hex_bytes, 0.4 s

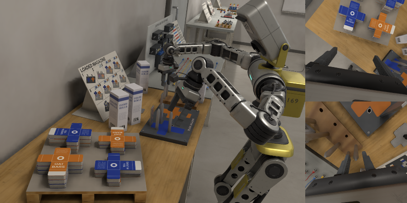R 135 648 1748, 0 100 1, -73 1 -69, 36. L 126 506 1035, -37 93 -6, -17 0 99, 110. Base. Camera 771, 4 40 91, 100 -9 0

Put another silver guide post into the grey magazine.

801800927800800800ABB800800800800800800000800800800
